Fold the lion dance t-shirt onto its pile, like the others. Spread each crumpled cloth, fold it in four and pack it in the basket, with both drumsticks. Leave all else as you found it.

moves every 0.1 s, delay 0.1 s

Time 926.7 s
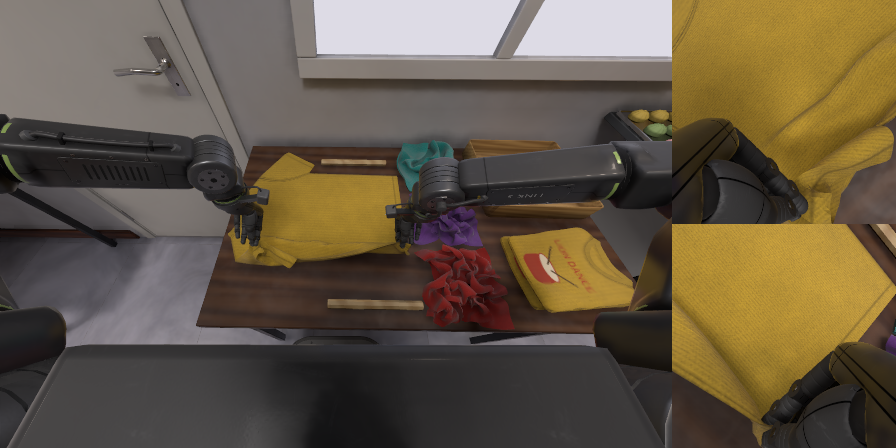C558 R539622310503587451494549587000t513535605i519544606m503540606r489539602l477540592e607546288 L453613307493579440491439421000t511460604i518461604m505453608r489462602l477460591e389536285 E500558

R501502514498502500500 L500495533
R500503514498502500500 L500498534
R500504514497503500500 L500503534499500501500
R501505514 L500506534497500501500
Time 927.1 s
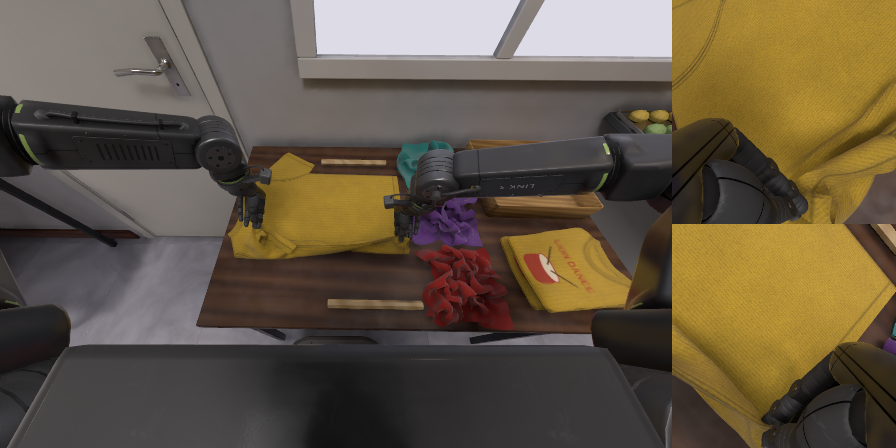C558 R539623315502586449496551586000t513535605i519544606m503540606r489539602l477540592e605545289 L453612318493580441490440421000t511460604i518461604m505453608r489462602l477460591e393535288 E500558

R501507514497502500500 L500510533495500501500
R501507513497502500500 L501513532494500501500
R501508512497502500500 L501515529494500501500
R500508511497501500500 L500516526494500501500
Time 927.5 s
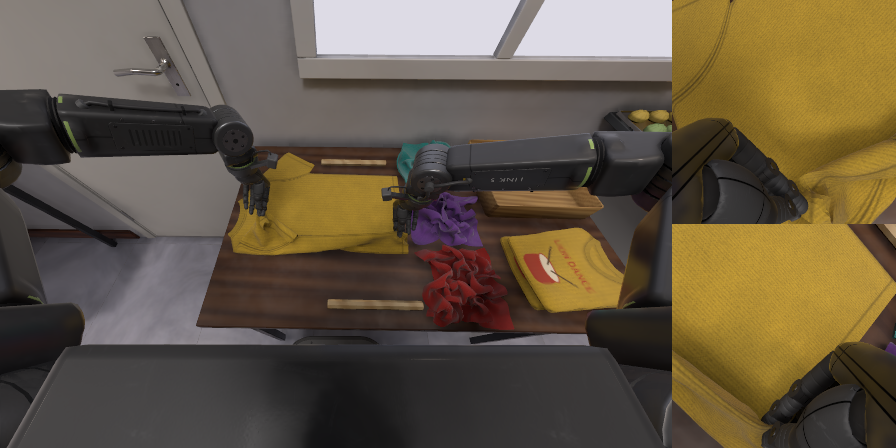C558 R539625319501584446498554584000t513536605i519544606m503540606r489539602l477540592e603546291 L454615328492576436491436424000t511460603i518461604m505453608r489462602l477460591e398537294 E500558

R501508510497501500500 L500517522495500501500
R500508509496500500500 L500518519495500500500
R500508508 L500520517495500500500m499516491
R500508507497500500500 L500521514495500500500
